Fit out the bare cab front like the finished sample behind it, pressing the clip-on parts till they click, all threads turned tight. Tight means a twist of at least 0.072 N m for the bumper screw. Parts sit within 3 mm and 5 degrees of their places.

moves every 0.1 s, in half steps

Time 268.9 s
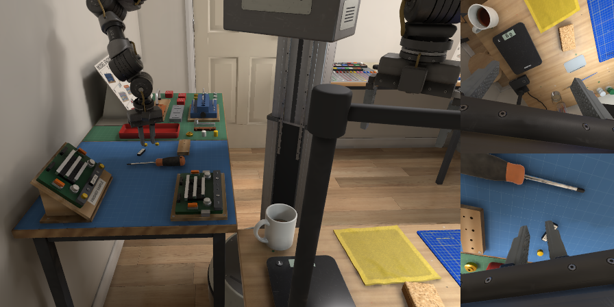C528 R425634518499600504409500459026e396523553 L573560379500600500581500441110e617447388

R452524541492606498500e504490563
R465528530496584501500
R476524521498560501500
R489514510500530500500
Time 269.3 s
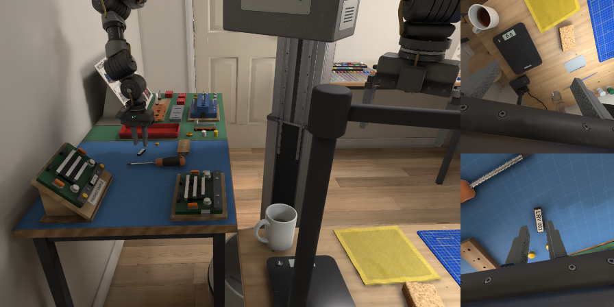C528 R418639525500600500402500519026e398522562 L573560380500600500581500441110e617447388

R498504501500510500500
hold
R500500500
hold
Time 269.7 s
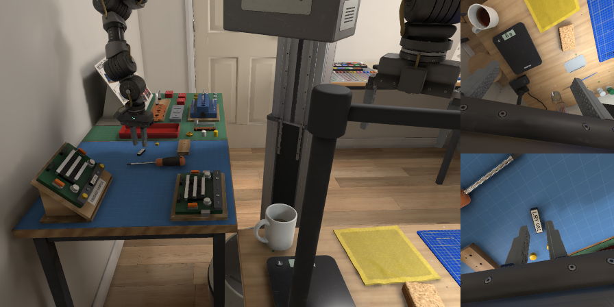C528 R417640525500600500403500524026e398522562 L573560380500600500581500441110e617447388

R500508500
R502522499
R502532499
R502532500
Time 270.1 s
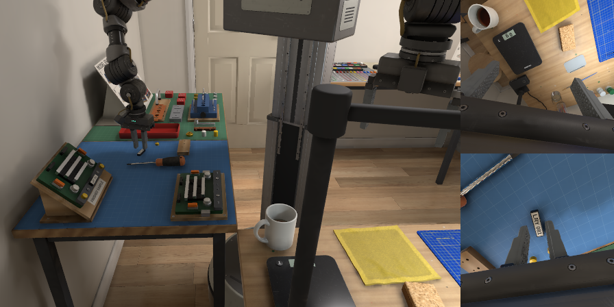C528 R418642525500600500403500523026e398525561 L573560380500600500581500441110e617447388

R501526502
R500518500
R500510500500500500475
hold
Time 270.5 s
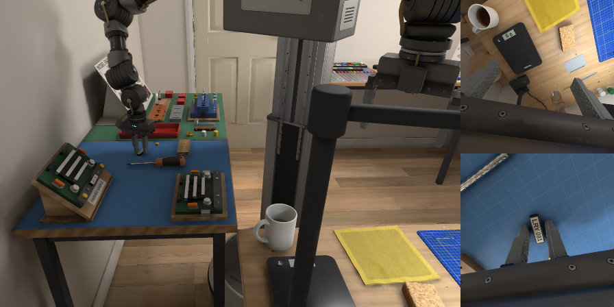C528 R418647525500600500403500523026e399528559 L573560380500600500581500441110e617447388

hold
hold
hold
hold
R502492500
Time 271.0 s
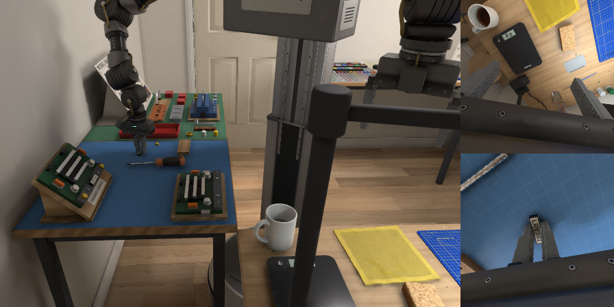C528 R418648525500600500403500523012e399528559 L573560380500600500581500441110e617447388

R502476499
R514456487500498500500
R535438468500496500500
R560440443500492500500
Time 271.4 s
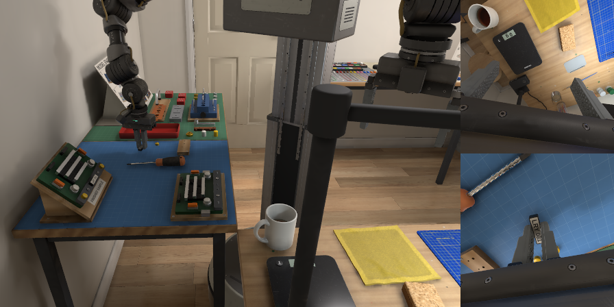C528 R421640523500600500403500522012e398524560 L573560380500600500581500441110e616447388

R584458423500490500500e496512420
R598480408500488500500
R601492404502488500500
R603498405502488499500
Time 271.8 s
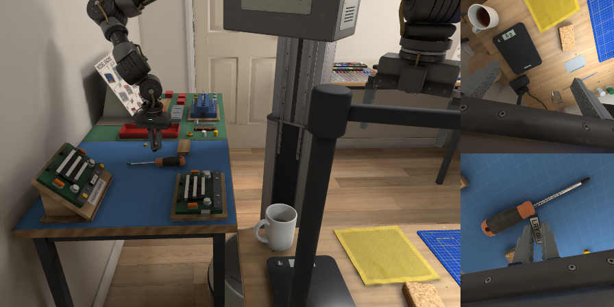C528 R436634509500600500401500516012e399529541 L573560380500600500581500441110e616447388

R603500405500488500500
R603500405500488500500
R603500407500490500500e564534364
R605500405500490500500e574526366
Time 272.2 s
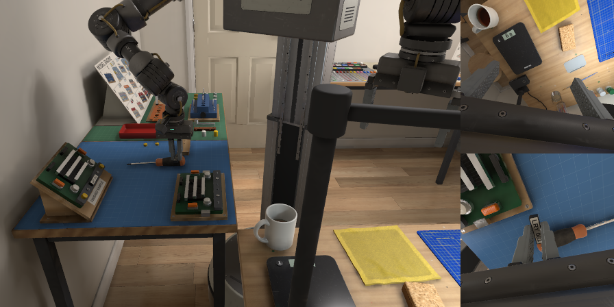C528 R457634490500600500400500508012e410538514 L573560380500600500581500441110e616447388

R600500408500488500500
R601500406500488500500
R601500406500488500500
R594502417500490500500
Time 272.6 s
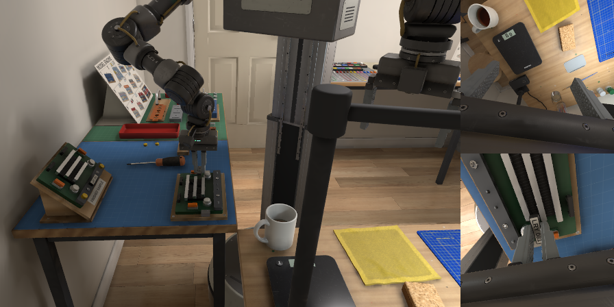C528 R479634468500600500400500499012e427542491 L573560379500600500581500441110e616447388

R578504429500490500500
R554510452
R527516476498496500500
R508514494
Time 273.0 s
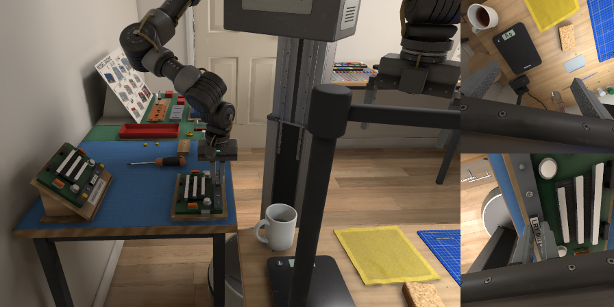C528 R492636458500600501400500494012e440544481 L573560379500600500581500441110e616447388

hold
hold
hold
R500500500
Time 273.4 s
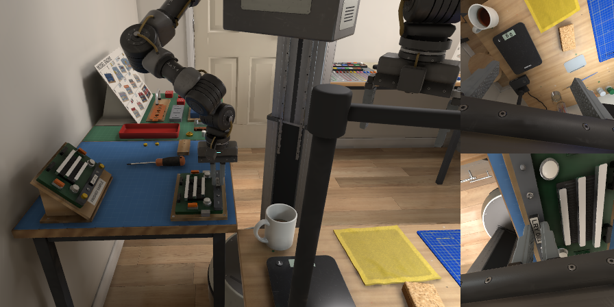C528 R491637458500600500400500494012e440544481 L573560380500600500581500441110e616447388

hold
hold
R498500501
R498502501
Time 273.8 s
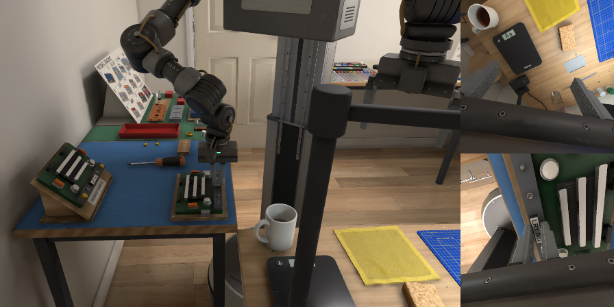C528 R491637458500600500400500494012e440544481 L573560380500600500581500441110e616447388

hold
hold
hold
R500502500
R498504500500502500500
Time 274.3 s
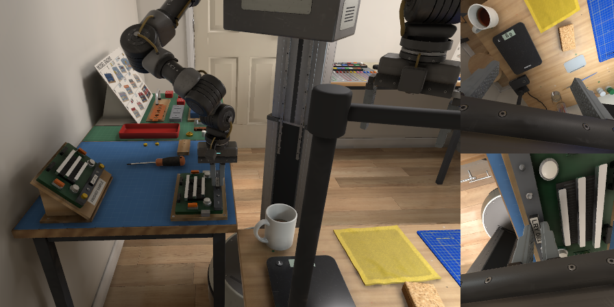C528 R491637458500600500400500494012e440544482 L573560380500600500581500441110e616447388

R498506500
R500508500
R500510500
R500514500
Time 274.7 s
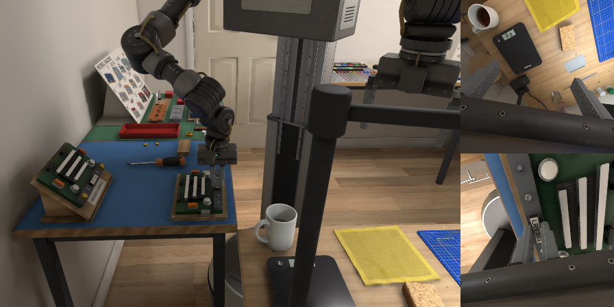C528 R491639458500600500400500495012e440545482 L573560380500600500581500441110e616447388

R500518502
R500522502
hold
R498522501
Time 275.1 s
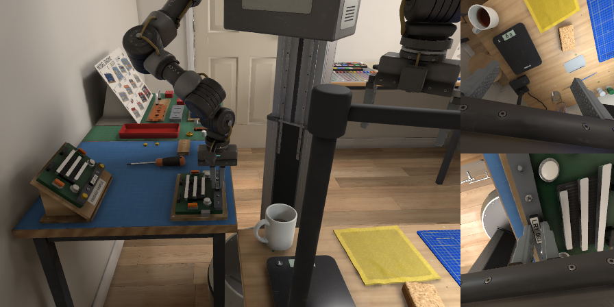C528 R491639457500600500400500495012e441545482 L573560380500600500581500441110e616447388

hold
hold
hold
R498510501
R498500501
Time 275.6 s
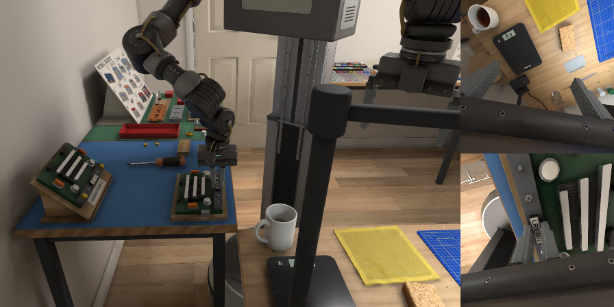C528 R491639457500600500400500495012e441545482 L573560380500600500581500441110e616447388

R498498501
hold
hold
R498498501500500502510
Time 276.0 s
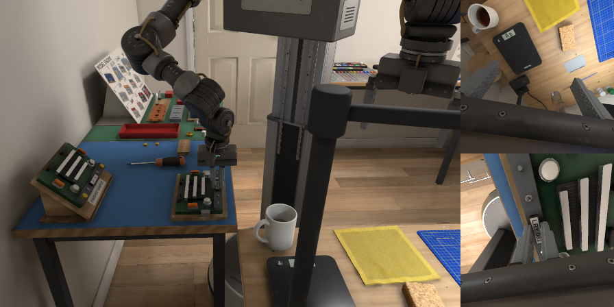C528 R491639457501600500400501495012e440545482 L573560380500600500581500441110e616447388

R498498501500500502506
hold
hold
R500498500
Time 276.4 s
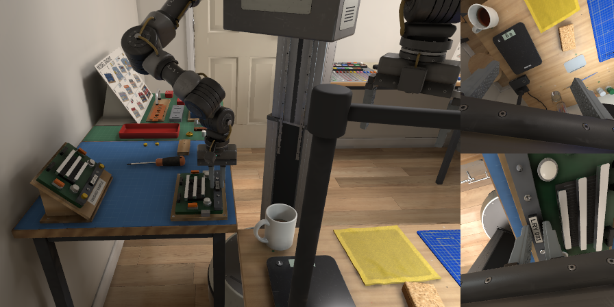C528 R491639458500600500400500495018e440545482 L573560380500600500581500441110e616447388

R502488500
R499478504
R488476515500498500500
R471482532
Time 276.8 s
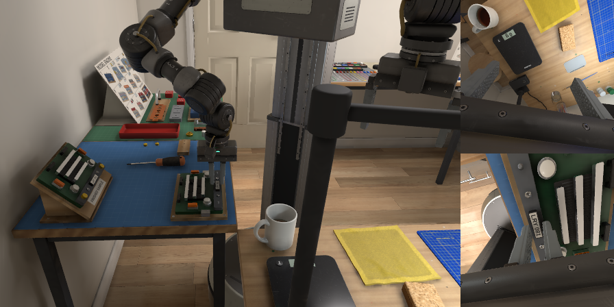C528 R490636459500600500400500494018e439544482 L573560380500600500581500441110e616447388

R448490559502494500500
R430498581502492499509
R418500594500492498500
R415500598500492500500
